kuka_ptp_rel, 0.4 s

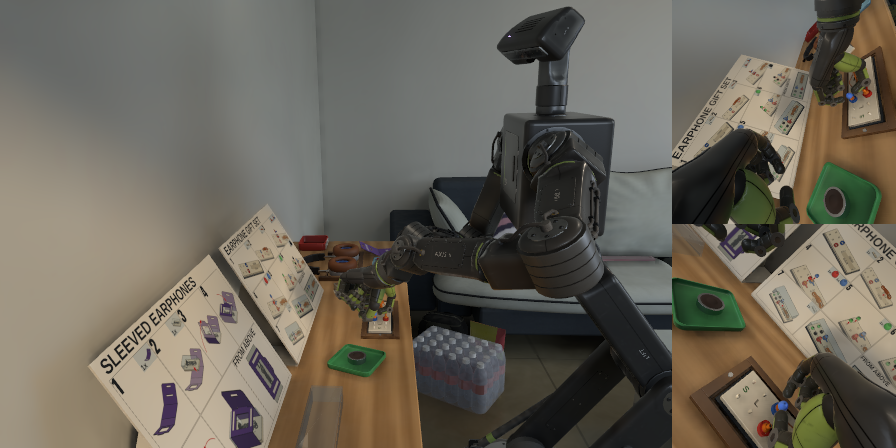R joints 17 10 -51 108 -3 -76 35, 415 31 22, 8 3 -100, 93 35 8, 7, tips 18 31 106, 18 63 108, 7 43 71, -10 41 63, -21 39 57. L joints 40 72 -65 123 41 -30 12, 436 221 109, 34 0 -94, -62 75 -22, 7, tips 18 -31 107, 18 -63 108, 6 -43 74, -10 -40 66, -21 -40 59. Torso joints 424. Base. Camera 311 1217 567, 15 -96 -25, -99 -15 -3

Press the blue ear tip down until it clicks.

R: PTP_REL {A1 0.97, A2 -0.85, A3 0.73, A4 2.58, A5 2.83, A6 -7.29, A7 -1.47}
R: GRIP(6.5)
R: SET_middle({middle_x 0.0, middle_y -0.1, middle_z 1.0})
R: SET_ring({ring_x 0.1, ring_y 0.1, ring_z 1.9})
R: SET_little({little_x -0.5, little_y 0.0, little_z 1.1})
L: GRIP(6.5)
